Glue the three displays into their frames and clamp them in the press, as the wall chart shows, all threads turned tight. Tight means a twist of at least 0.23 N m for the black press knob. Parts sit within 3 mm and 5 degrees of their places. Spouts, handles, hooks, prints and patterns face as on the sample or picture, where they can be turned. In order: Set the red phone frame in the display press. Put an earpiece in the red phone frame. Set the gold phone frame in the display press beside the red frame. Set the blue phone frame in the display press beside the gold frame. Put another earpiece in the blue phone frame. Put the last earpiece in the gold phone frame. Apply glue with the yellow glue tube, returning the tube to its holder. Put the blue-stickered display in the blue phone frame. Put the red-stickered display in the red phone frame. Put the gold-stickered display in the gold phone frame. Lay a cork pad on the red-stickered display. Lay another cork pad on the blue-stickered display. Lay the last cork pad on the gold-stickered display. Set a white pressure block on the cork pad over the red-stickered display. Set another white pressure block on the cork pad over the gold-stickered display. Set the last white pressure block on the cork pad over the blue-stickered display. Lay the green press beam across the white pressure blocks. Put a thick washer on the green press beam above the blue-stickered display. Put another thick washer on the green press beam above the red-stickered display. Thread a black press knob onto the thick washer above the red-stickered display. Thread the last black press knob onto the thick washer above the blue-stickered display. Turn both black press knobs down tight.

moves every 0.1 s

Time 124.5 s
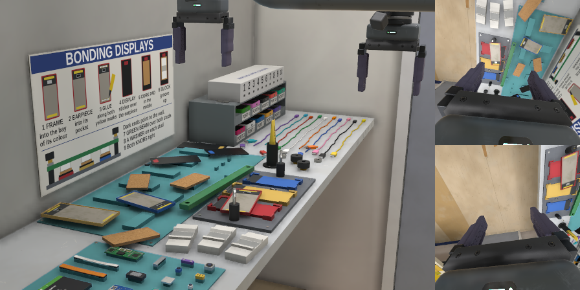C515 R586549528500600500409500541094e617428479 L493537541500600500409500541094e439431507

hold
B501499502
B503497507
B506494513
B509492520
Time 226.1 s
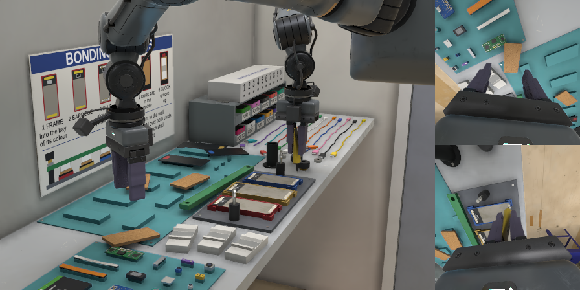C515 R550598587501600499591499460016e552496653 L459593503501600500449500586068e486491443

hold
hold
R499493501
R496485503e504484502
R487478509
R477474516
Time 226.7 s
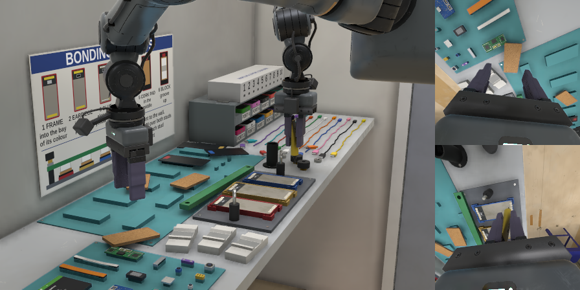C515 R547592589501600499591499460016e554490655 L459593503501600500449500586068e485491443

R471476527
R470481535
R475487541
R482493545e531494518
R494499546e533498518
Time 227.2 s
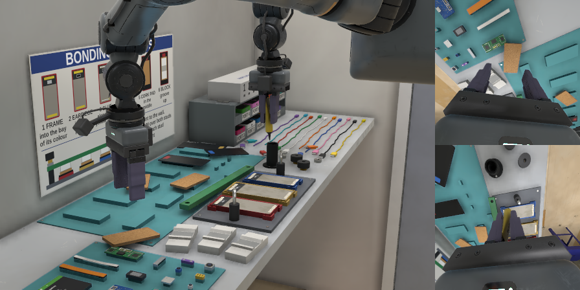C515 R533583609501600499591499460016e570484665 L459593503500600500449500586068e486491443

R503503544e535504519
R509506539500500500500e533506516
R512510534e530507513
R511515525
R509520517
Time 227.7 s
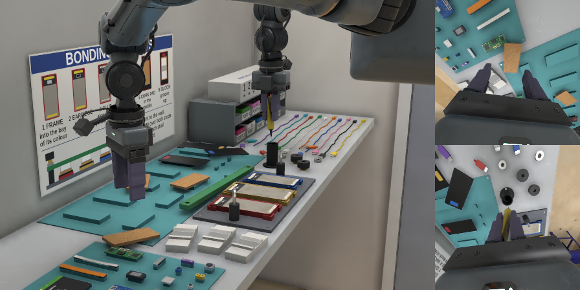C515 R538587629501600499592498460016e587487673 L459593503501600500449500586068e486491443

R505523508
R501523502
R500521500
R500518500
R500514500e497513500
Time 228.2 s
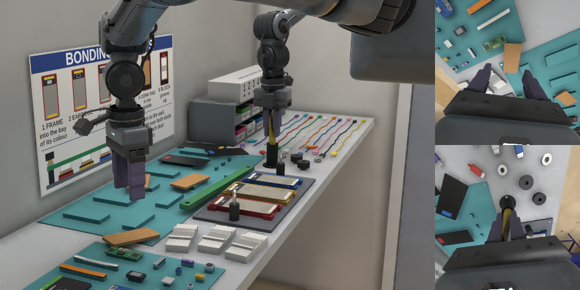C515 R539599631501600499592498460016e586494674 L459593503501600500449500586068e486491443

R500511500e500513501
R500508500e501509501
R500504500500500500524
R500502500
hold
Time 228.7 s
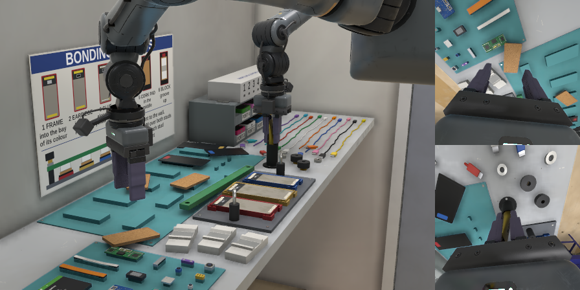C515 R539603631501600499592498460016e586498674 L459593503501600500449500586068e486491443

hold
hold
hold
hold
hold
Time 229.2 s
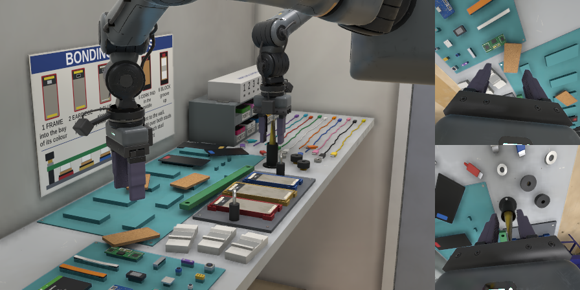C515 R539603631501600499591498460040e586498674 L459593503501600500449500586068e486491443

R500495500
R500488500
R500479500
R499471501500498500500
R495462504500490501500
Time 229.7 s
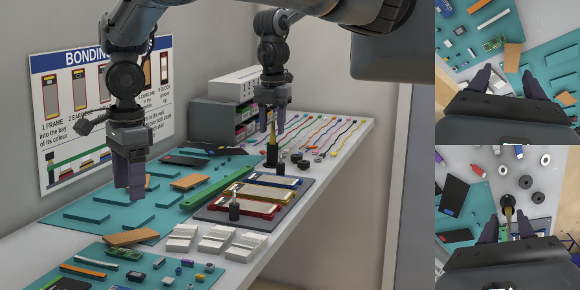C515 R539594631501600499592499461040e588494675 L459593503501600500449500586068e486491443

R491458507500481501529e507476498
R485467512501467501500
R480481517501455502500
R478496518501451502500
R477506519502450502500e490497496
